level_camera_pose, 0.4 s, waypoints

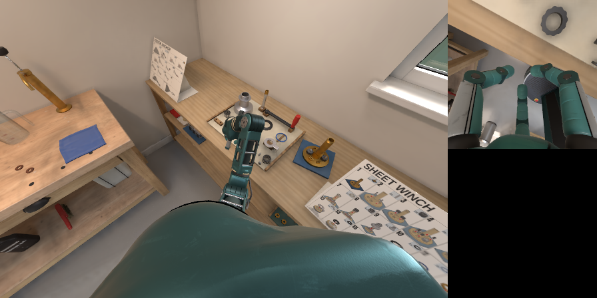R 33 586 440, -9 99 13, 61 16 -78, 31, tips 0 -24 152, 21 12 152, -21 12 152. Base. Camera 704, 0 83 56, 100 0 0
R508647360491599513561516422031t500500500i500500500m500500500 B500500500

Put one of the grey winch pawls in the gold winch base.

Rt500501500 B500500446
